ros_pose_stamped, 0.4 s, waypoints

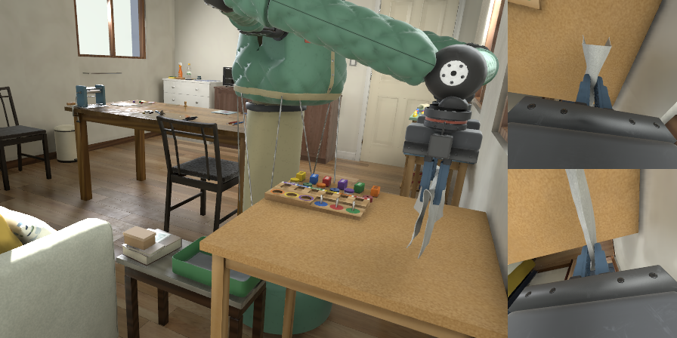R 948 -350 940, 0 0 -100, 84 54 0, 10. L 865 -218 940, 0 0 -100, 84 54 0, 9. Base. Camera 1332 -922 1151, -84 47 -28, 48 88 5
right_pose: {position: {x: 0.9478, y: -0.3497, z: 0.9401}, orientation: {x: 0.481, y: 0.877, z: -0.001, w: 0.002}}
right_gripper: {position: 0.0097}
left_pose: {position: {x: 0.8651, y: -0.2179, z: 0.9400}, orientation: {x: 0.481, y: 0.877, z: 0.000, w: 0.000}}
left_gripper: {position: 0.0094}
base: {forward: 0.0000, left: 0.0000, turn_left: 0.000}

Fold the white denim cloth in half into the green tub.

right_pose: {position: {x: 0.9484, y: -0.3488, z: 0.9399}, orientation: {x: 0.481, y: 0.877, z: -0.001, w: 0.002}}
right_gripper: {position: 0.0057}
left_pose: {position: {x: 0.8651, y: -0.2180, z: 0.9399}, orientation: {x: 0.480, y: 0.877, z: 0.000, w: 0.000}}
left_gripper: {position: 0.0058}
base: {forward: 0.0000, left: 0.0003, turn_left: 0.000}
